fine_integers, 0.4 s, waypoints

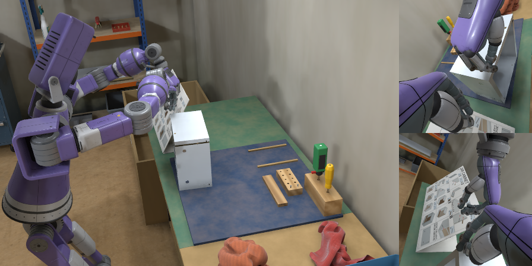R 460 289 1126, 2 3 -100, 48 88 4, 0, tips 14 54 117, 23 47 123, 3 50 126, -13 50 122. L 479 397 1124, -14 14 -98, -74 64 20, 0, tips 15 -39 125, 21 -55 125, 4 -54 125, -12 -55 121. Base. Camera 301 -1507 1999, 14 86 -49, 98 -20 -6
45994,28920,112561,7732,30368,543,0,1392,5414,11749,2337,4685,12252,307,5011,12582,-1254,5050,12193,47865,39670,112356,12642,-27794,-2857,2,1529,-3945,12468,2136,-5457,12517,424,-5438,12536,-1208,-5460,12146,0,0,0

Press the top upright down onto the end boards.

46240,28700,112453,7743,30406,569,0,892,4029,12233,2537,5186,12452,335,5014,12554,-1254,5058,12198,48103,39447,112254,12625,-27770,-2914,29,1450,-3935,12450,2110,-5510,12567,423,-5431,12538,-1207,-5466,12145,146,-172,-2
